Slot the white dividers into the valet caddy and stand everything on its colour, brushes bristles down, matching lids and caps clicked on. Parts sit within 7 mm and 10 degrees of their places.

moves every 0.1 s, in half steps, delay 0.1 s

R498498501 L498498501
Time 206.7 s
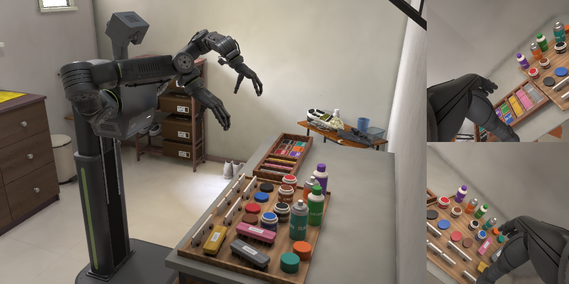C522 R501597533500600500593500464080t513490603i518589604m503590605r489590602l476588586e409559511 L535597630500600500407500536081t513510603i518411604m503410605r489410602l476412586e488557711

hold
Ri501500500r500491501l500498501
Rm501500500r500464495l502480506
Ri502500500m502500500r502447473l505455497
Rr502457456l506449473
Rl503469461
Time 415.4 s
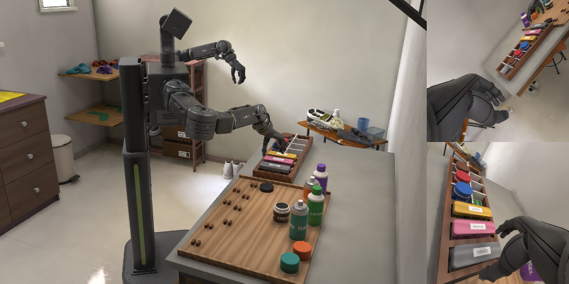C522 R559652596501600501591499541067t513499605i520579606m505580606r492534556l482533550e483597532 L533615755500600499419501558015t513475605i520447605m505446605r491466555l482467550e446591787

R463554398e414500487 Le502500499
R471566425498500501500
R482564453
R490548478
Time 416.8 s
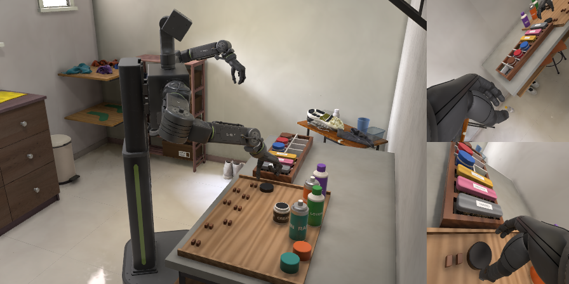C522 R553665579501600500591499541067t513499605i520579606m505580606r492534556l482533550e472597530 L533615755500600500419500558015t513475605i520447605m505446605r491466555l482467550e446591787

hold
hold
R500512500
R500528500
R500544500501498502500
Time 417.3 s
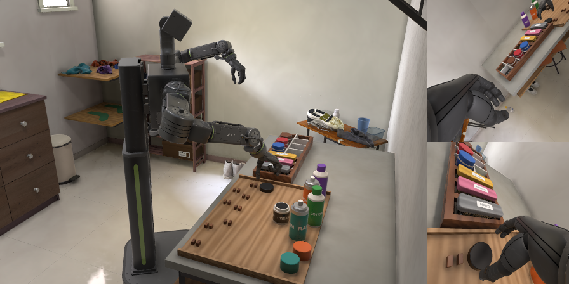C522 R553665579501600500591499541067t513499605i520579606m505580606r492534556l482533550e472597530 L533615755500600500419500558015t513475605i520447605m505446605r491466555l482467550e446591787

R497552499
R497552499
R497546499t500502500i500498500m500498500
R497532499t500504500i500496500m500496500
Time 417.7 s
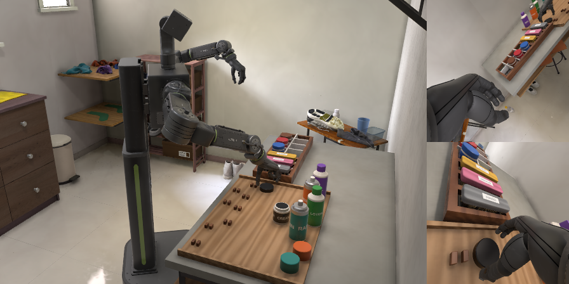C522 R553673579500600500591500541067t513499605i520579606m505580606r492534556l482533550e476598530 L533615755500600500419500558015t513475605i520447605m505446605r491466555l482467550e446591787

R498518501t500504500m500496500
R498508501t500504500i500496500m500495500
Rt500504500i500496500m500495500
Rt500504500i500496500m500495500
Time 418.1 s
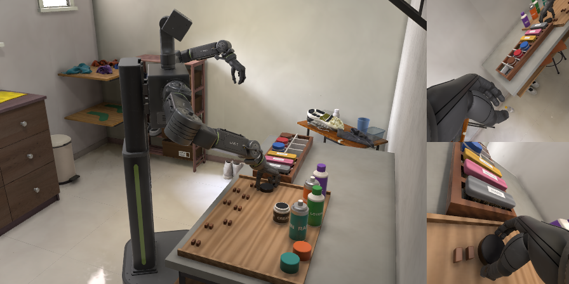C522 R553677579500600500591500542057t513504605i520574606m505574606r492534556l482533550e478599531 L533615755500600500419500558015t513475605i520447605m505446605r491466555l482467550e446592787

Rt500504500i500496500m500495500
Rt500504500i500496500m500495500
Rt500499500i500496500m500500499
Rt500501500i499500500m500499500
Rt500507500i499499500m500497499r500500499
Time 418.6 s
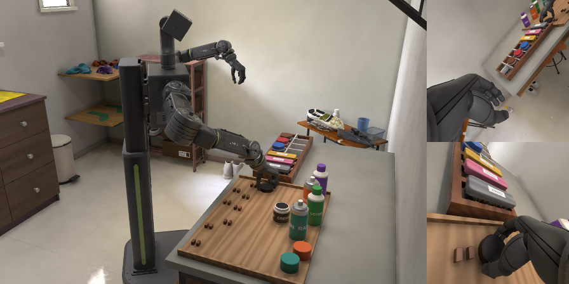C522 R553677579500600500591500542051t513506605i520570606m505570606r492534556l482533550e478599531 L533615755500600500419500558015t513475605i520447605m505446605r491466555l482467550e446592787

Rt500513499i499497499m500494499r500500497l500500498
Rt500514499i500494500m500493499
R498490496
R498474492i500493500m500492499r500500498l500500498
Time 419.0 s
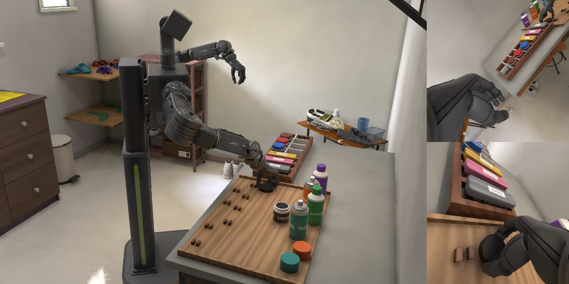C522 R553677579500600500591500542049t513508604i520570605m505570605r492534553l482533548e478599531 L533615755500600500419500558015t513475605i520447605m505446605r491466555l482467550e446592787

R502456471t501513499r500500498
R505442440r500500498l501500498
R507438408r500500498l501501498e444488493
R510438385e445490497
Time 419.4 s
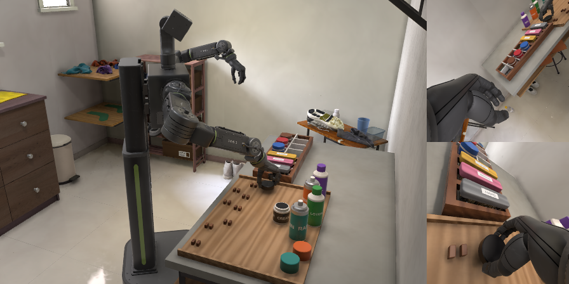C522 R553671574500600500591500541049t513508605i520569606m505569605r492534551l483533546e472597530 L533615755500600500419500558015t513475605i520447605m505446605r491466555l482467550e446592787

R509442374r500500498l500500498e453494498
R509446370e462498500
R510450367499500498500e473500499
R510454367r499501499l500501499e487504500
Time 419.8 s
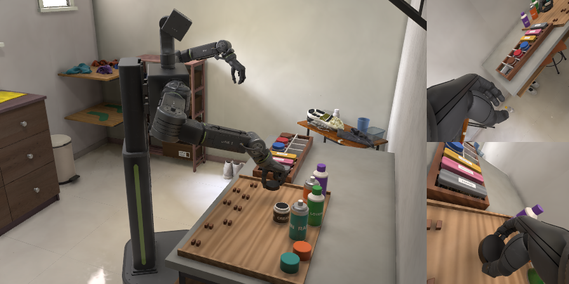C522 R555662554500600501591500541049t513508605i520569606m505569605r492534549l482534544e465596530 L533615755500600500419500558015t513475605i520447605m505446605r491466555l482467550e446591787

R510462367e499508503
R510474371
R508494390
R505514422i499495499r500501499l500500499
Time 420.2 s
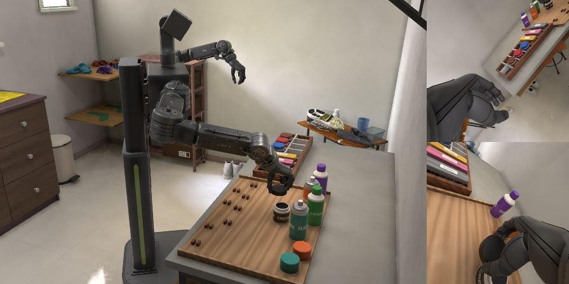C522 R557656535500600501591500541048t513508605i520568606m505569605r491535548l482535543e465597530 L533615755500600500419500558015t513475605i520447605m505446605r491466555l482467550e446591787

R504524456
R500518480
R499508494499502498500
R497502499
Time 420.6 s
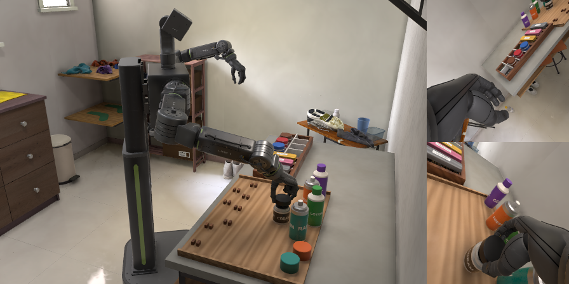C522 R558659525500600500591500541048t513508605i520568605m505569605r492535547l482535542e468598530 L533615755500600500419500558015t513475605i520447605m505446605r491466555l482467550e446591787

hold
hold
R497506504
R496514506501500497500
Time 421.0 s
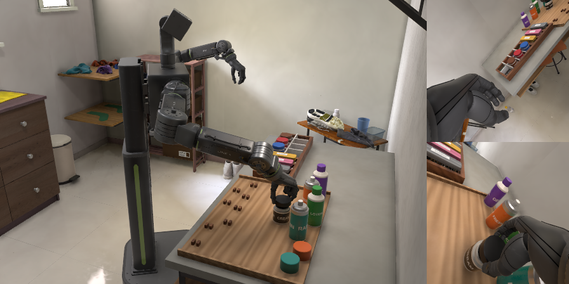C522 R558659525501600500591499541048t513508605i520568605m505569605r492535547l482535542e468598530 L533615755500600500419500558015t513475605i520447605m505446605r491466555l482467550e446591787

R496520506503500496500
R498524505
R497524504
R499522503t500510499i500497500m500494499r500501500
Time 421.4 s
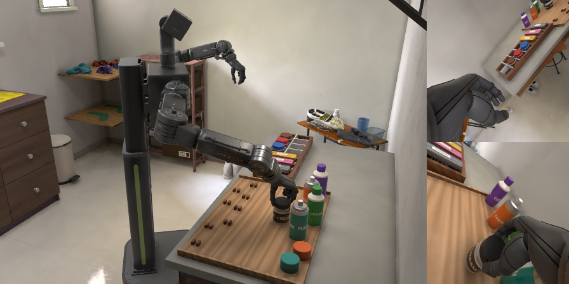C522 R558662525502600501591497541048t513508605i520568605m505569605r492535547l482535542e468598530 L533615755500600500419500558015t513475605i520447605m505446605r491466555l482467550e446591787

R498514501t500503500i500499500m500498500r500501500
R498504501t500499500i500501500m500501500r500499500
Rt500499500i500501500r500499500
R498494501t500498500i500502500m500502500
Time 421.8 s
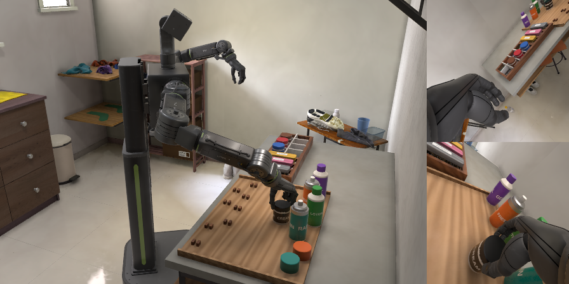C522 R558665526502600502591497541051t513506604i520569605m505571605r492535547l482535542e469599530 L533615755500600500419500558015t513475605i520447605m505446605r491466555l482467550e446591787

R498482501499498503500t500498500i500503500m500502500
R496468500497498504500t500495500i500507500m500506500r500500501l500500501
R483468492t500496500r500498502l500499503
R471474485497500504500t500498500r500499505l500499505
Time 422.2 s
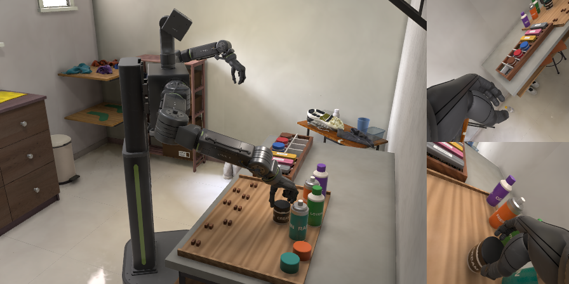C522 R558662526501600501591499541059t513503604i520574605m505575605r492535548l482535543e468598530 L533615755500600500419500558015t513475605i520447605m505446605r491466555l482467550e446591787

R456486477
R450496475r500500503l500500502
R459512479r500500502l500500501
R474524488r500500502l500500501
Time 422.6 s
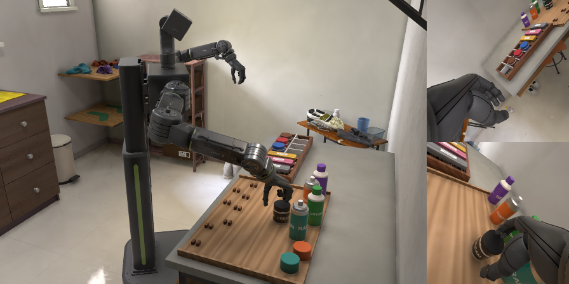C522 R551660522500600500591500541062t513502604i520577605m505577605r492534553l482534547e462598530 L533615755500600500419500558015t513475605i520447605m505446605r491466555l482467550e446591787

R488532493
R495534498r500500502l500500501
R495534498
R496528497l501499502
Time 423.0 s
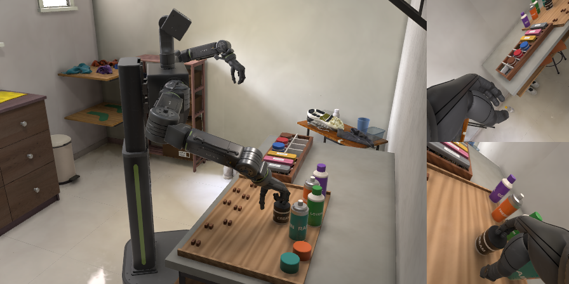C522 R549662521502600500591498541063t513502604i520577605m505578604r492534555l481534548e462598530 L532615755500600499419501558015t513475605i520447605m505446605r491466555l482467550e446591787

R498516496m501498502
R501500497i500499501
R507490501i500498501m501497502
R516482506m501496502
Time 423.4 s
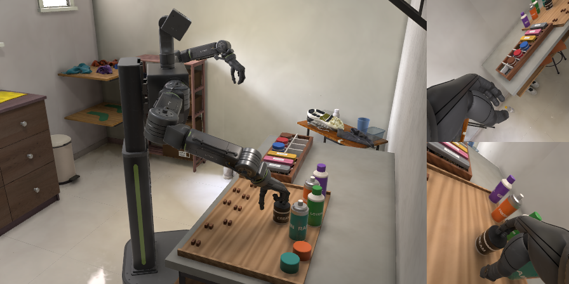C522 R550662521502600501591498541063t513502604i520577605m505578605r492534555l482533550e461598530 L533615755500600499419501558015t513475605i520447605m505446605r491466555l482467550e446591787

R531482514
R541486521m500499500
R541500521i500501500m500501499
R535512517
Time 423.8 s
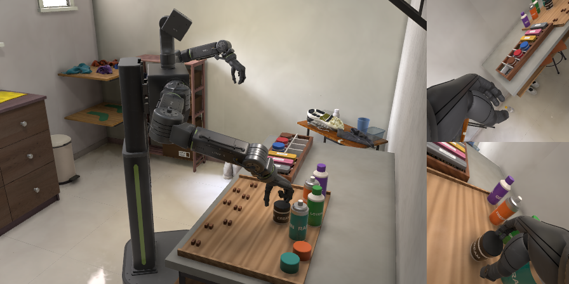C522 R555660524500600500591500541061t513502604i520576606m506575606r492534555l482533550e466598530 L533615755500600500419500558015t513475605i520447605m505446605r491466555l482467550e446591787

R520524510
R507528506t500503500i500499500m499497500
R501522502t500505500i500497500m499495500
R498514501t500505500m500495500
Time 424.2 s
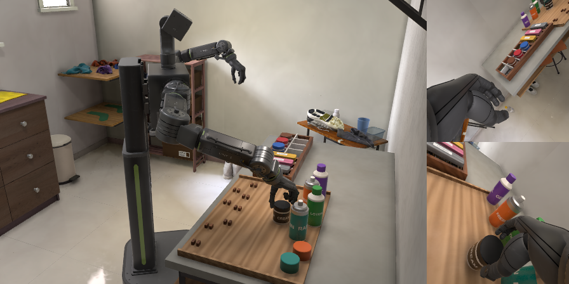C522 R558664525500600500591500541058t513504604i520576606m505574605r492534555l482533550e470598530 L533615755500600500419500558015t513475605i520447605m505446605r491466555l482467550e446591787

Rt500505500i500497500m500495500
Rt500505500i500497500m500495500
Rt499500500i500497500m500501500
Rt500499500i500496500m500501500
Ri500496500
